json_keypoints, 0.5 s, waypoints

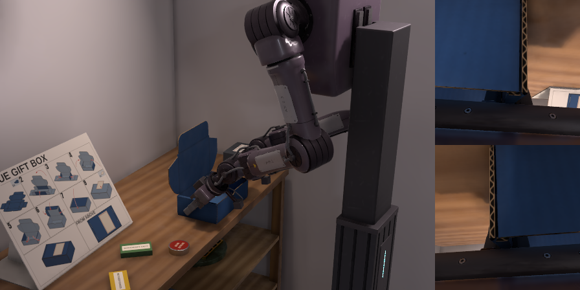R 423 -103 827, 66 8 -75, -12 99 0, 9. L 400 107 827, 66 9 -74, -12 99 0, 11. Base. Camera -601 1415 1642, 53 -77 -35, -82 -57 0
{"right": {"points": [343.7, -112.5, 916.9, 424.9, -117.3, 827.4, 421.4, -88.3, 827.5]}, "left": {"points": [321.0, 96.6, 916.8, 398.4, 122.3, 827.5, 402.3, 91.5, 827.4]}, "base": [0.0, 0.0, 0.000]}

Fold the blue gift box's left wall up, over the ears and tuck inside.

{"right": {"points": [347.7, -66.3, 916.8, 430.3, -83.2, 827.2, 423.6, -29.4, 827.3]}, "left": {"points": [321.5, 142.5, 916.7, 397.7, 179.4, 827.5, 404.3, 125.9, 827.3]}, "base": [0.0, 0.1, 0.000]}
